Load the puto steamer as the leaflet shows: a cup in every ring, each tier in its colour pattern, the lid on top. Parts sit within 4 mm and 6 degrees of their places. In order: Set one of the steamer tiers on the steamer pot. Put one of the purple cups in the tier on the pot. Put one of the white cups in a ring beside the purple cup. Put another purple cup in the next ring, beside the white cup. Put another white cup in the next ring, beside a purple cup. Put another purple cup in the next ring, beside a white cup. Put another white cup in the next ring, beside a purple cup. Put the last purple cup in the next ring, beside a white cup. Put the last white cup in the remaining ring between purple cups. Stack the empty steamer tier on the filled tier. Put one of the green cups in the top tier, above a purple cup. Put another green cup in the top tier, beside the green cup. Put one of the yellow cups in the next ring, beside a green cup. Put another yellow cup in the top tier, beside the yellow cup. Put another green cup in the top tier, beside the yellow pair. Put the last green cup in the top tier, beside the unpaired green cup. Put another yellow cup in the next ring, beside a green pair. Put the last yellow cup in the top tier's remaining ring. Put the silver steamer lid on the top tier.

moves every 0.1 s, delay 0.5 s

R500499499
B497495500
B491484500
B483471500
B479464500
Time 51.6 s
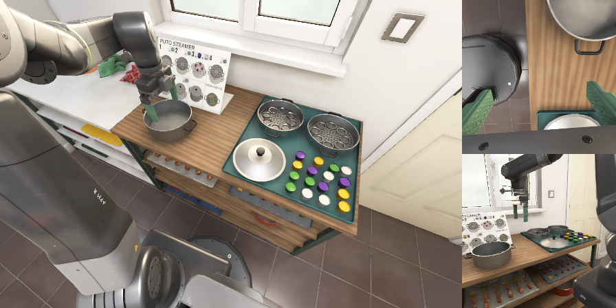C554 R444603374500600500536500593110e441511288

B479464500
B484473500
B493488500
hold
R496499497
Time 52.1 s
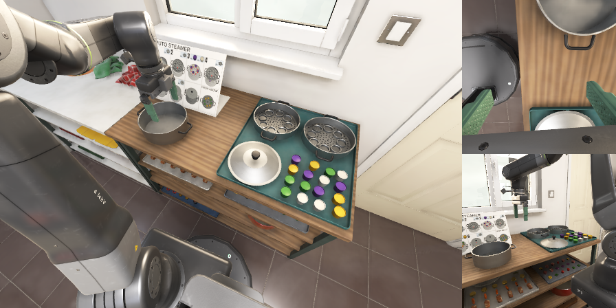C553 R445603375500600500536500593110e440511287

hold
hold
hold
hold
R510505504500501500460
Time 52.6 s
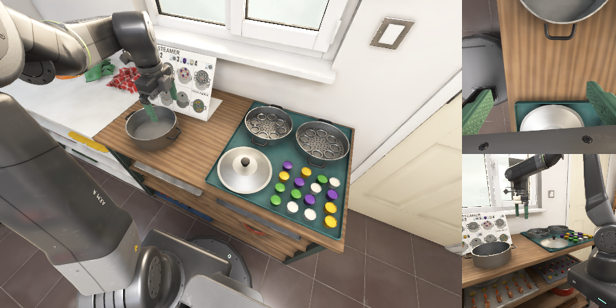C554 R444602374500600500536500593110e441511287

R521511510500504500460
R530517516500510500460
R534518517500515500500
R534518517500517500500
R532518516501518499460
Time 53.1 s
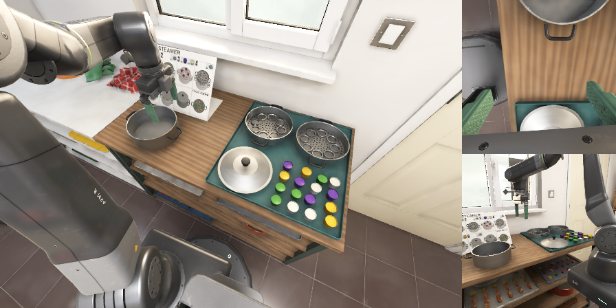C554 R445603375500600500536500593110e441511288

R532518516501519499460
R532517516500519500500
R532517517500518500500
R531517517501518499500
R531517516501518499500
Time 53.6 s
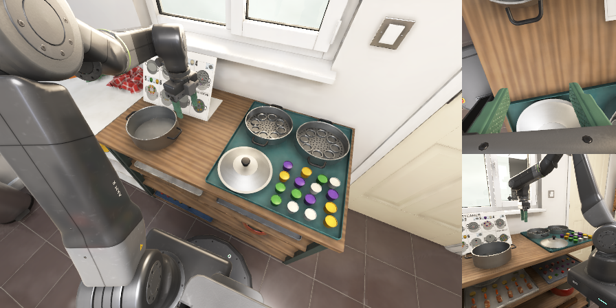C554 R462613384499600499557501582059e445515299

R532517516500519500500
R532517516500519500500
R532517516500518499500
R531517516501518499500
R531518516501518500500
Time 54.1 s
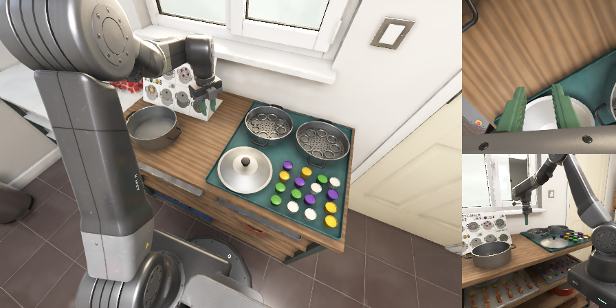C554 R478622392500600500580500560030e453523312

R532518516500518500500
R532519516500518500500
R532521517501515499500
R531522516501512499500
R523520512
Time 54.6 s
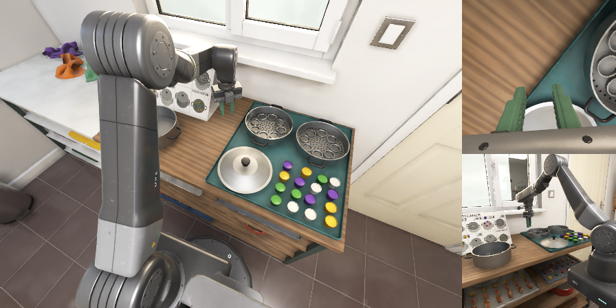C554 R497632403500600500597500524030e462534325

R514516507500502500500
R506508503
R501502500
hold
hold
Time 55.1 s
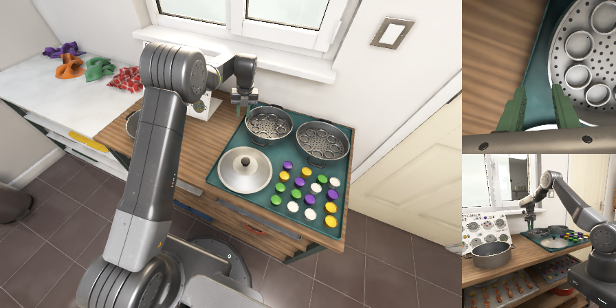C554 R515644412500600500600500496030e472549336

hold
hold
R499499499
R498498499
hold
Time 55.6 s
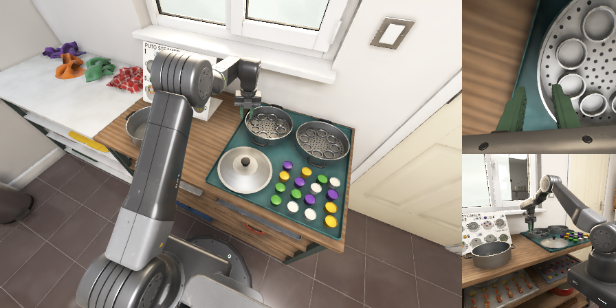C554 R518648413500600500600500496030e475554338

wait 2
R501507501
R502514502
R501521502
R500523501
R499520500
R499514499
R499506499
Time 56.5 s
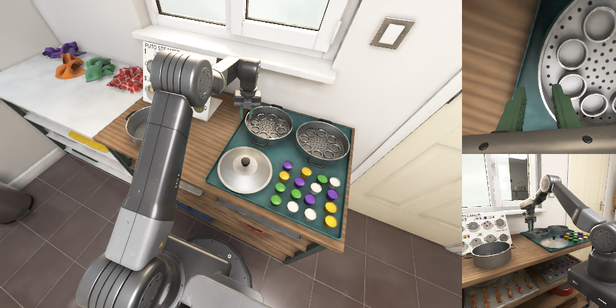C554 R517648413500600500600500496030e475554339

hold
hold
R499499499500500500470
hold
hold
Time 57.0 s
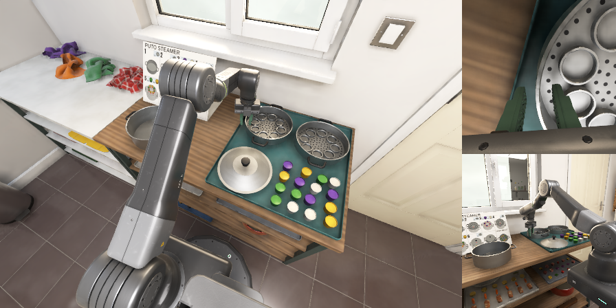C554 R518659414500600500600500496030e476560342

hold
hold
hold
hold
hold
R499491499
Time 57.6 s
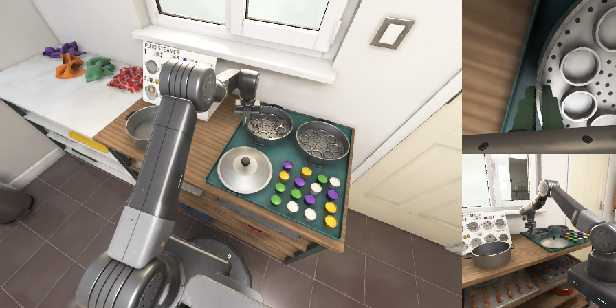C554 R518660414500600500600500496003e476560342

R497481499
R490471496501499499500
R479465493501497498500
R469464488500494497500
R463468484499492497500
R460471482500490498500
R459473482500490499500
R458473481500490499500
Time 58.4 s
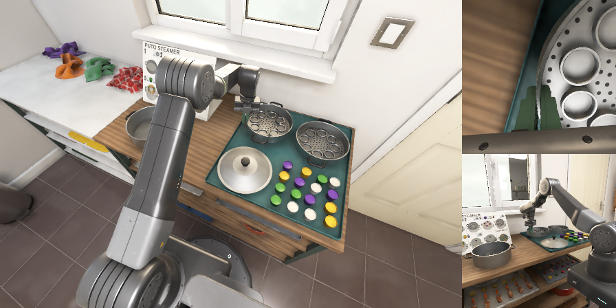C554 R516653413498600500600502496003e475555339

R458473481500490499500
R459472482500490499500
R460473482500490499500
R462475483500491499500
R466477485500493498500
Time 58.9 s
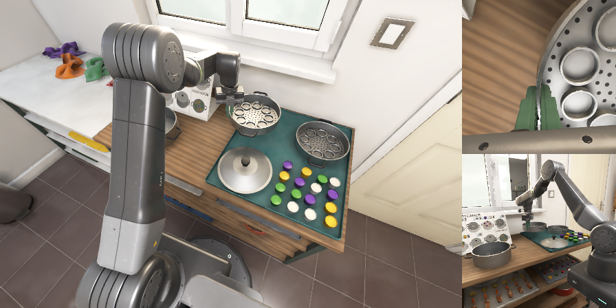C554 R498638406500600501600500510003e462537328

R474482490500496498500
R481487494500498499500
R491493498
R497497499
hold
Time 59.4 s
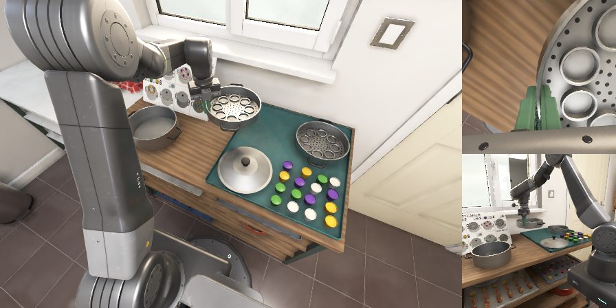C554 R474623395499600500595501530003e451524315

hold
R501498499501500498500
hold
R494498499501499498500
R482500498501497498500
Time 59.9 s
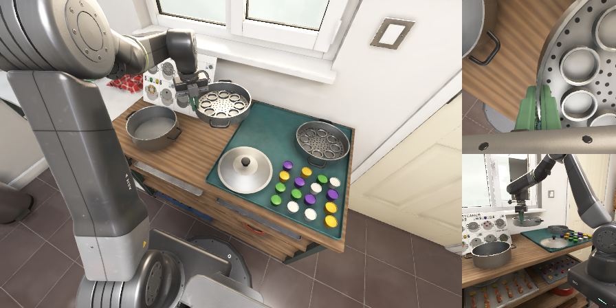C554 R465618393499600499594501534003e447521310

R472502494501493498500
R466503490501488498500
R466502487501484499500
R469503486500482499500
R472503487500482498500
R472503487501483498500
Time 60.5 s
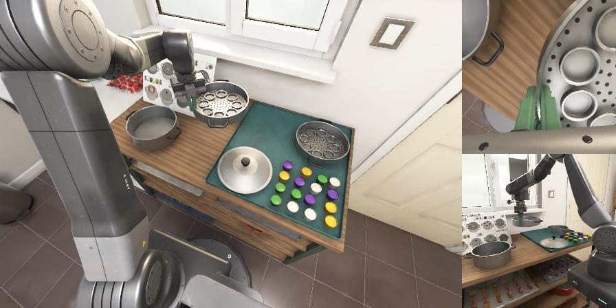C554 R461618392500600500593500536003e445521309

R473502488501483499500
R474502489500482499500
R476503490501482499500
R476503491501482499500
R477502492501483499500
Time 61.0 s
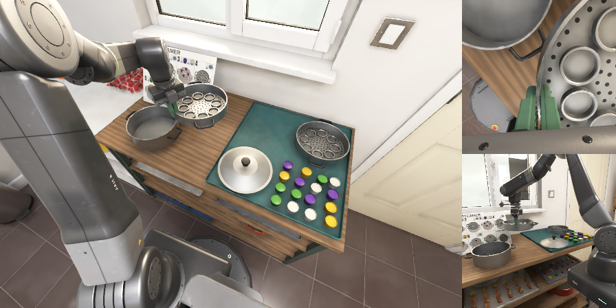C554 R444621386501600500578500562003e439518305

R477503493501483499500
R478503494501482499500
R479502496501482499500
R477504497502483500500
R475509499502484500500
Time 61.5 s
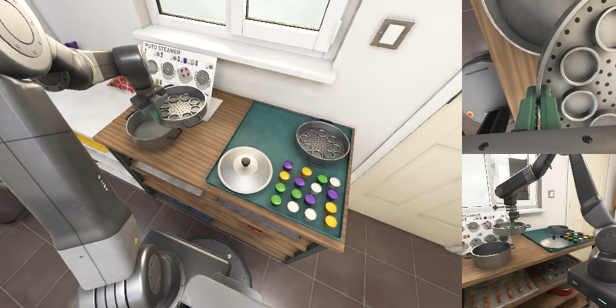C554 R429624381501600500552500586003e433517301

R475515499502488499500
R478521500501494499500
R484522500
R492520500
R498514499
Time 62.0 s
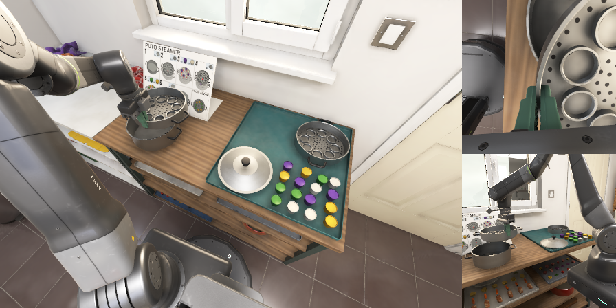C554 R417627378501600500519500598003e428518301

R500509499
R501505499
R501504499502500501500
R501502500503500501500
R501501499
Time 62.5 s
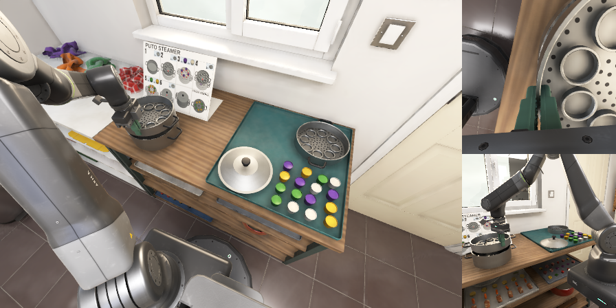C554 R407638378502600499507501600003e421523307

hold
hold
R500500500500500500523
hold
hold
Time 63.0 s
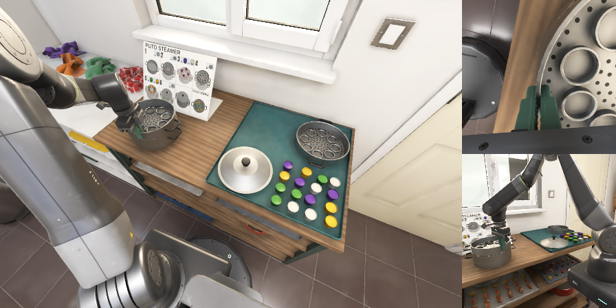C554 R406643378501600500507499600003e420524309

hold
hold
hold
hold
hold
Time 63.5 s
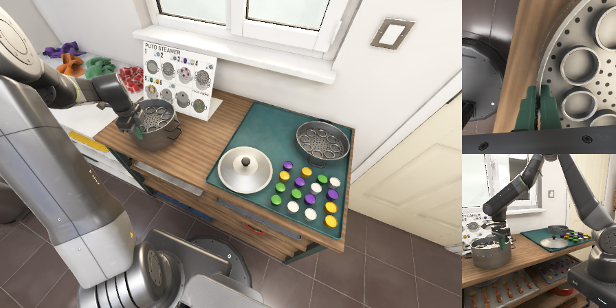C554 R406643379500600500507500600007e420524309

hold
R501499499
R502499498
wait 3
R500486499
R501471499
R506459498500501500500
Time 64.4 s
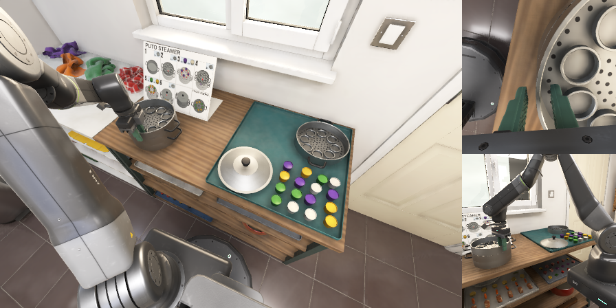C554 R407643378501600501507499600026e420524309

R514453497500502500528
R527457495500505500500
R538468493500508500500
R547484492500512500500
R552497491500516500500
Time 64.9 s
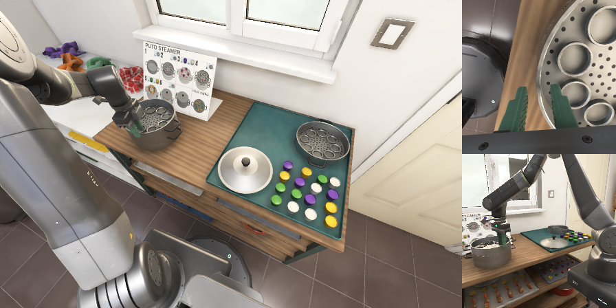C554 R407635378501600501508499600026e422522306

R553507491499518500500
R552511491500519500500
R552512491500519499500
R552512491500518499500
R552512491500518500500
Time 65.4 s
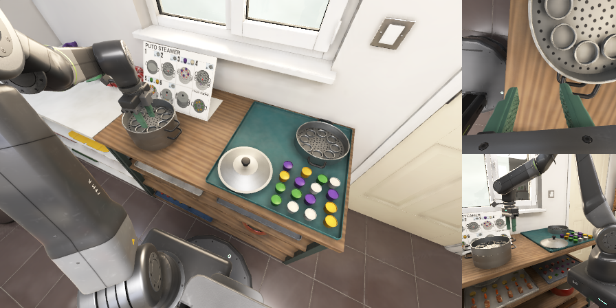C554 R426618376500600501523499597054e432514295

R552512491500519500500
R552512491500519499500
R552513491500518499500
R552512491500518499500
R552512492500519499500
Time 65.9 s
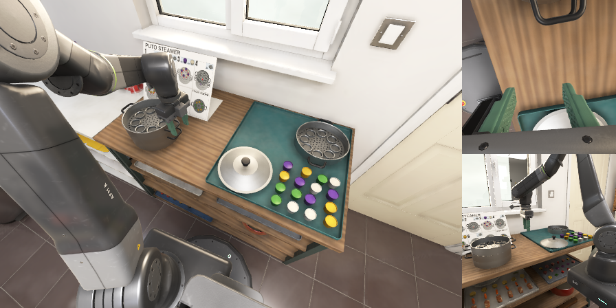C554 R455625371500600500556500583054e443513295

R551512492500519500500
R551512492500518500500
R552512492500518499500
R552512491500519499500
R551511491500519499500
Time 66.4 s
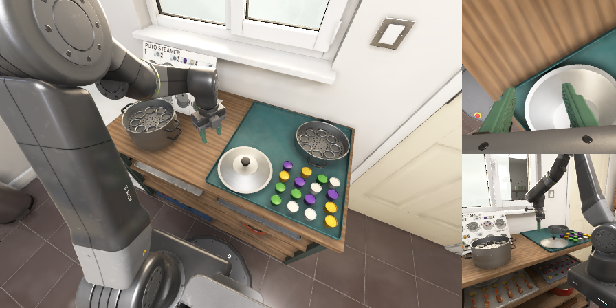C554 R484632367500600500582500558054e454515299

R551512491500518499500
R551512492500518500500
R551512492500518500500
R551512492500517499500
R550513492500514499500
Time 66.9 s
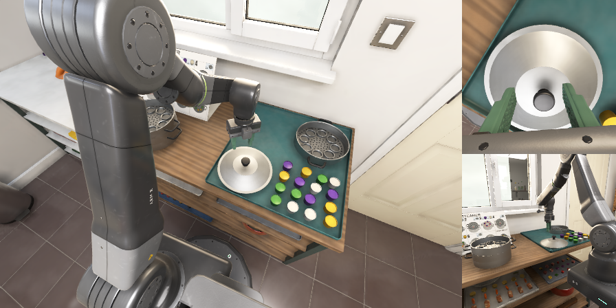C554 R513639362500600500597500525054e468521305

R547514492500510499500
R542515493500506499500
R530514495500503499500
R518512497
R508507498
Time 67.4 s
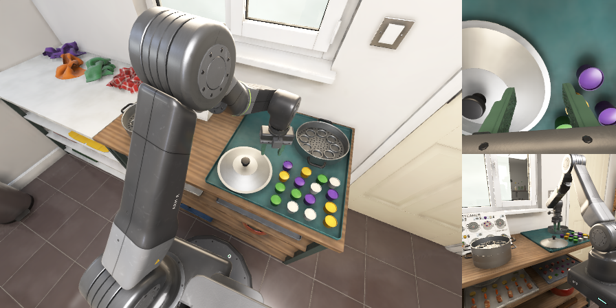C554 R539645358499600500600501495054e485529309

hold
hold
hold
hold
hold
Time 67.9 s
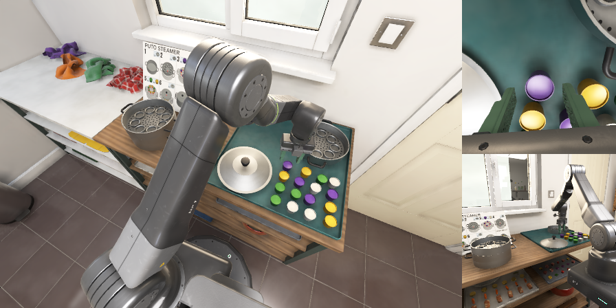C554 R560654355500600500599500484054e498539312

R498499500
R497499500
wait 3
R499508497
R499517495
R499519497
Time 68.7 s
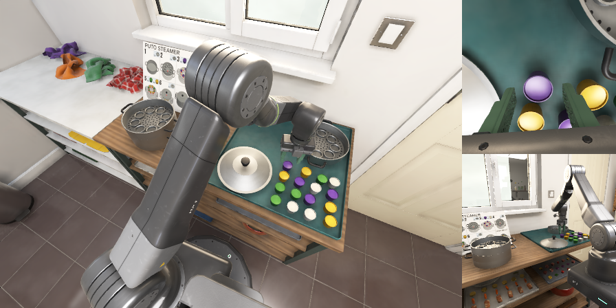C554 R560654355500600500599500484054e499539312

R498516499
R498509499
R499502499
hold
R499499500501500500480
hold
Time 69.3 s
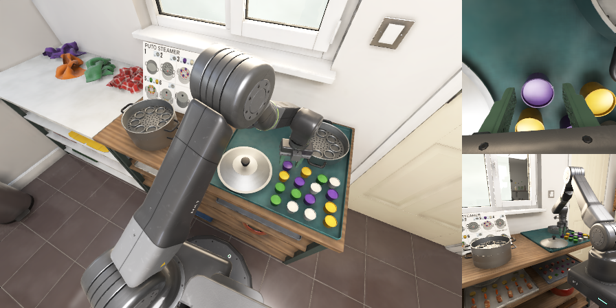C554 R560660354500600500599500484054e500542314

hold
hold
hold
hold
R499499499500500500495
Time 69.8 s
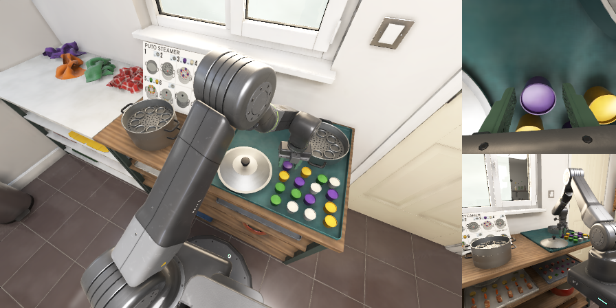C554 R559662354500600500599500484054e501543314

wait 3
R499486500
R497472500
R492459502
R485454504
R474456508499501500500
R464464511499502500500
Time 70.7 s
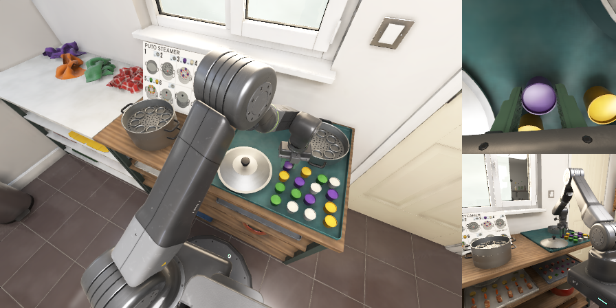C554 R559662354500600500599500484038e501543314

R456474514500503500500
R451483515500503501500
R449489516500503501500
R449493516500504500500
R448495516500504500500
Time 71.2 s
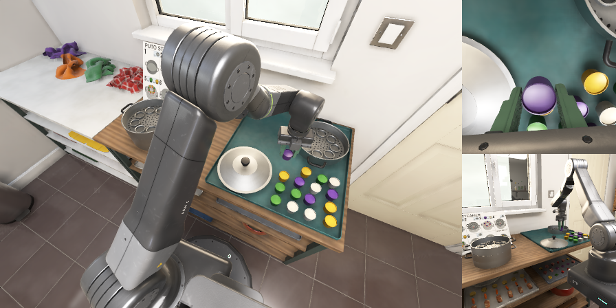C554 R553642356500600500599500483038e491532308

R448494516500504500500
R448494516500504501500
R448494516501503501500
R448495516501503500500
R448495517500504500500
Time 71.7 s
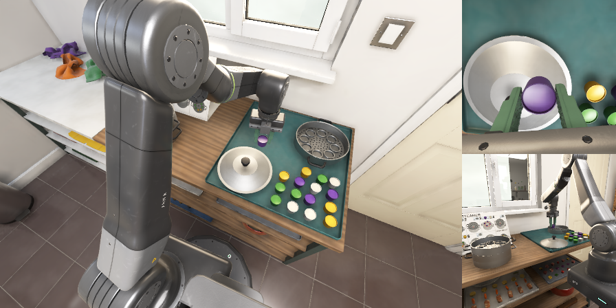C554 R527633365500600500597500477038e475524306

R449495516500504501500
R449495516500503501500
R449494516500503500500
R448494516500504500500
R448495516500504501500
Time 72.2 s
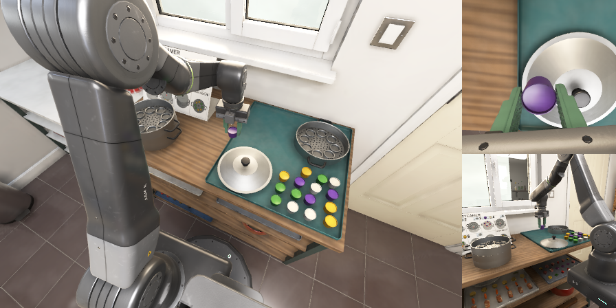C554 R499630374501600500595500470038e461520306

R449495516501503501500
R449495516501503500500
R449494516500504500500
R449495516500503501500
R450498515500503501500
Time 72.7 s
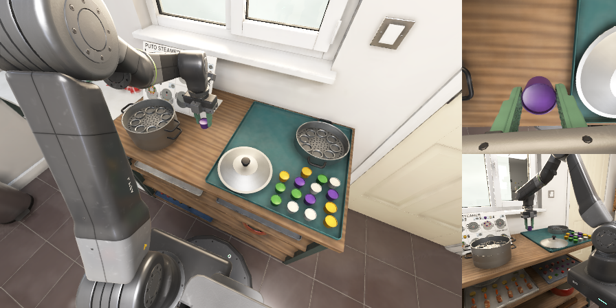C554 R471627384501600500593499463038e449520308

R453502515
R458507513500501500500
R471512509
R484514504
R494508501
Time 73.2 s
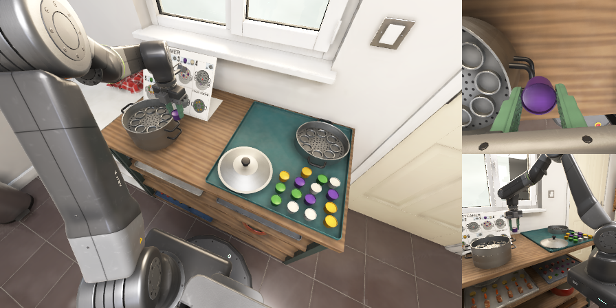C554 R442625393500600500590500457038e438522311

hold
hold
hold
hold
R501499498
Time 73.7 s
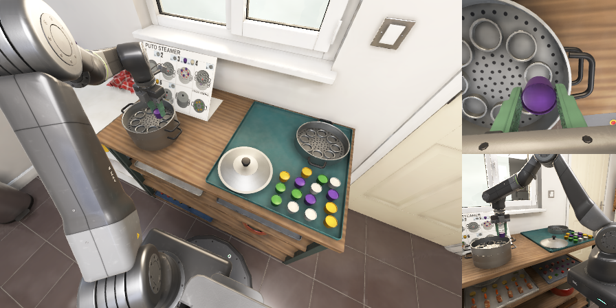C554 R423630399500600500589499455038e429528317

R502499498
hold
hold
hold
R500512498
R501524498
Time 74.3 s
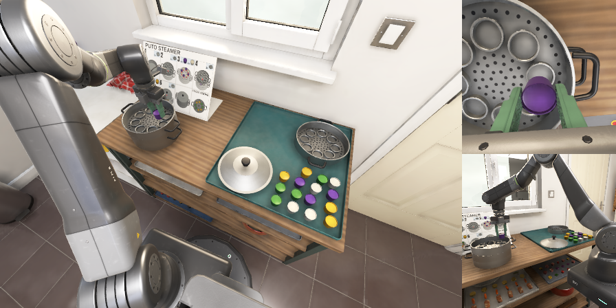C554 R423630399500600500589500455038e429528317

R500526499
R500521499
R500512498
R501505498501500500511
hold
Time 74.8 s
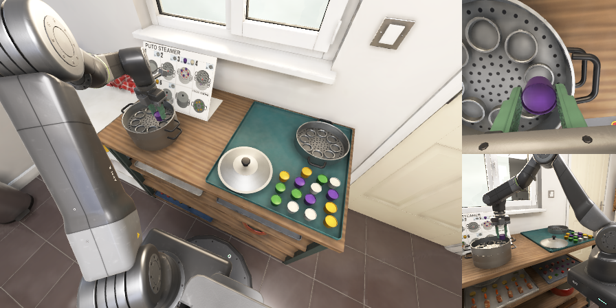C554 R423632399500600500589500455038e428529318

hold
hold
R500499499
hold
hold
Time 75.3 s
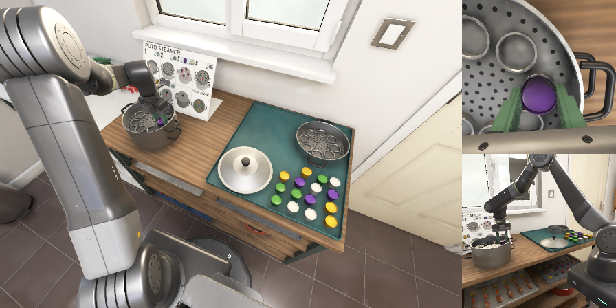C554 R424642399500600500589500455038e428532322

hold
R500486499
R502471498
R508459494
R516455489500499500505
R527462481500498500500
R537476474500497500500
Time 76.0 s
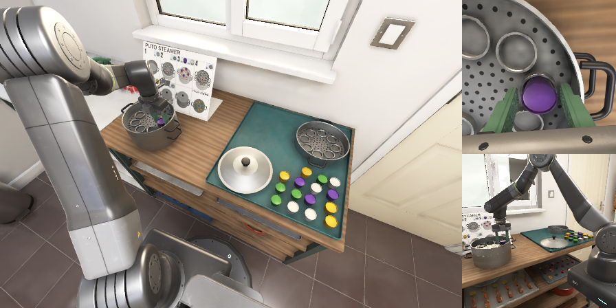C554 R424642399500600500589500455049e428532322

R543491471499495500500
R545501470499493500500
R546507469500492500500
R546509468500492500500
R545509469500493500500
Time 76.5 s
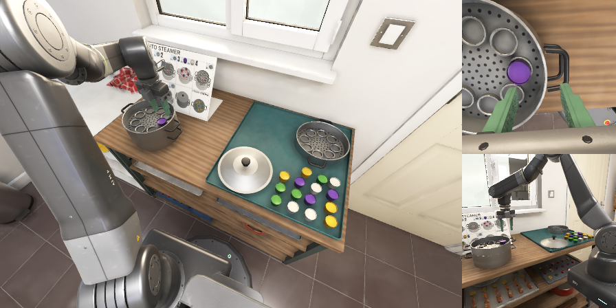C554 R431623394500600501590500457049e433523311

R544509470500493499500
R545510469500492499500
R545510469500492499500
R545510469500492499500
R544510470500492499500
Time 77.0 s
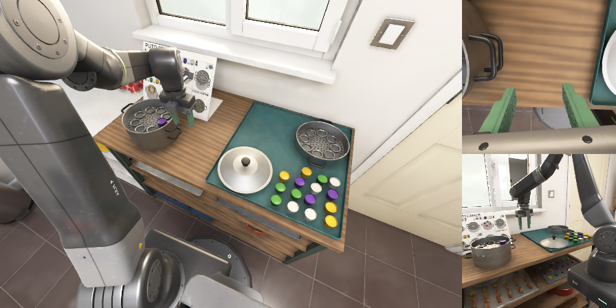C554 R455623378499600500595501469054e444516300

R544509470499493500500
R545509470499493500500
R545510469500492499500
R544510470500492499500
R544509470500492499500
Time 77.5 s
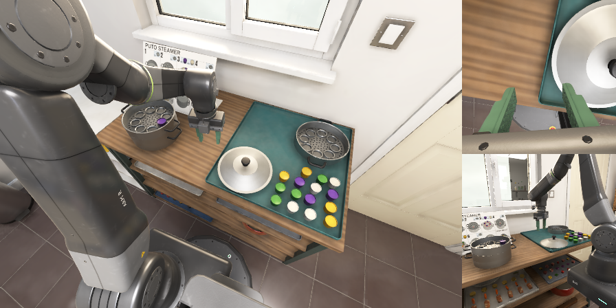C554 R483630360500600501599500485054e453513294

R545509470500492499500
R545510469500492499500
R545510470500493499500
R545510471500493499500
R544510470499492499500
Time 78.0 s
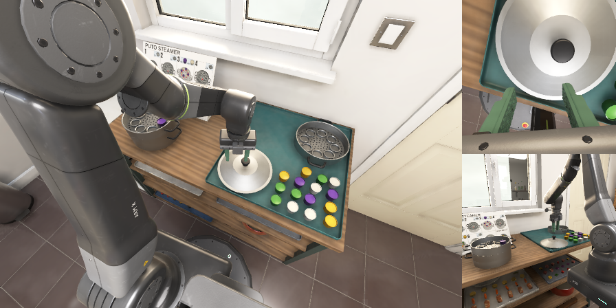C554 R505635345499600500600501498054e463513291

R544511470499493499500
R544513471500494499500
R540516473500496499500
R534519477500497499500
R523520485
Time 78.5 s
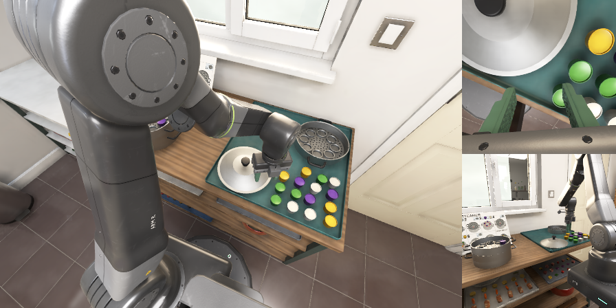C554 R533641326499600501599501514054e477516290

R512518492
R504510497
hold
R499499499
hold
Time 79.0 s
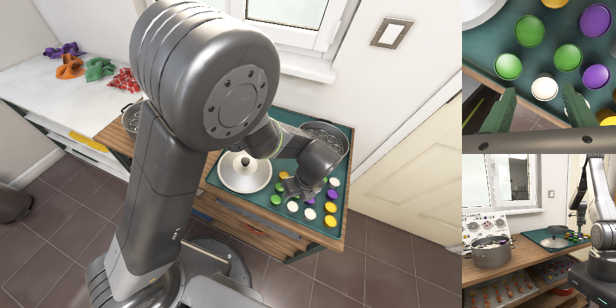C553 R554650312500600501597500523054e493523289

hold
hold
R498499501
R497499501
hold
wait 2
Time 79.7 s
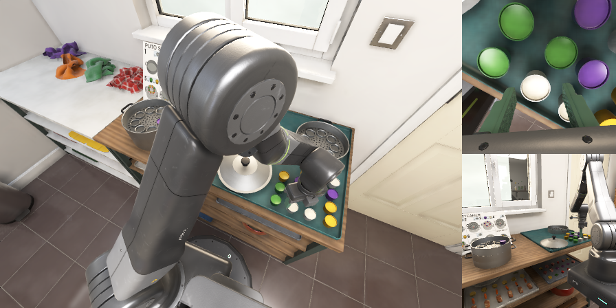C553 R556654311500600500597500523054e498526290

R499508497
R498517495
R498519496
R498516498
R498509499
hold
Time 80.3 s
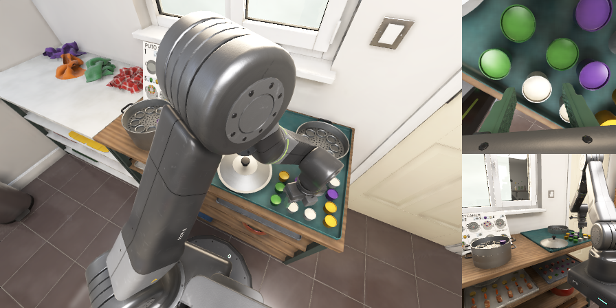C553 R556654311500600501597500523054e498526290

hold
R499500500500500500480
hold
hold
R499499499
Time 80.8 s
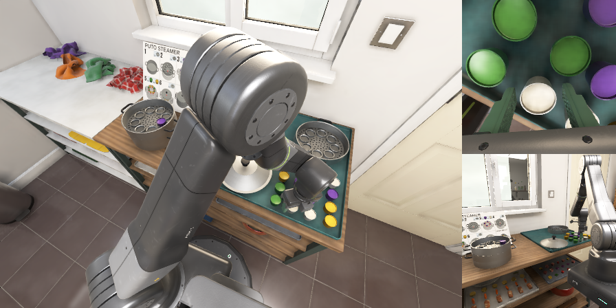C554 R555662310500600500597500523054e502529292

hold
hold
R499499500500500500495
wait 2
R499499499
hold
